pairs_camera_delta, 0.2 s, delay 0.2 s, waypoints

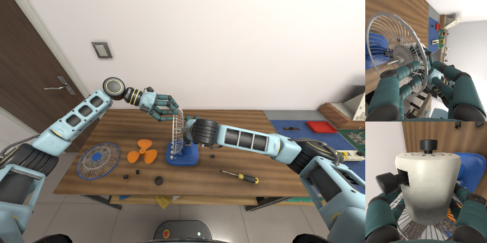R 35 36 572, -14 3 99, -1 100 -3, 81, tips 19 -46 131, 19 51 131, -19 51 132, -19 -47 132. L -39 -38 497, 88 33 33, 47 -59 -65, 23, tips 19 20 130, 19 -19 130, -19 -19 130, -19 19 130. Base. Head 0 47. Camera 680, 0 -68 -73

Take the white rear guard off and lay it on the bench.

R: position x=+1 y=-1 z=-2 rotation rx=+0.1 ry=+0.0 rz=-0.4 grip=-14 thumb thumb_x=+0 thumb_y=+39 thumb_z=-7 index index_x=-1 index_y=-60 index_z=-18 middle middle_x=-1 middle_y=-64 middle_z=-20 ring ring_x=-1 ring_y=+58 ring_z=-18 | L: position x=+12 y=+5 z=+4 rotation rx=+0.4 ry=-0.2 rz=+0.3 grip=+4 thumb thumb_x=+0 thumb_y=+2 thumb_z=+1 index index_x=+0 index_y=-3 index_z=+1 middle middle_x=+0 middle_y=-3 middle_z=+1 ring ring_x=+0 ring_y=+3 ring_z=+1 | base forward=-1 left=-1 turn_left=+0.0
